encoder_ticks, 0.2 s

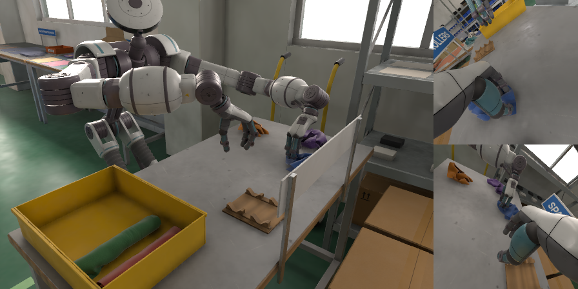R joints 125 46 -90 88 108 -59 -26, 820 -142 1003, 0 0 -100, 42 91 0, 50, tips 21 23 153, 30 93 154, 6 93 154. L joints 103 31 -62 57 101 -81 -68, 898 185 871, 0 0 -100, -4 100 0, 34, tips 21 -30 153, 30 -84 155, 6 -84 155. Torso joints 380. Base. Camera 1386 -961 1465, -56 71 -42, 78 62 1
3467,2567,1025,3052,3274,1379,1749,50,21,23,153,30,93,154,6,93,154,3216,2399,1341,2698,3195,1125,1279,34,21,-30,153,30,-84,155,6,-84,155,380,0,0,2048

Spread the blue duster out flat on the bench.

3467,2566,1025,3050,3274,1379,1748,49,21,23,153,30,93,155,6,93,155,3215,2397,1341,2697,3194,1127,1278,25,21,-34,153,30,-79,155,6,-78,155,379,0,0,2048
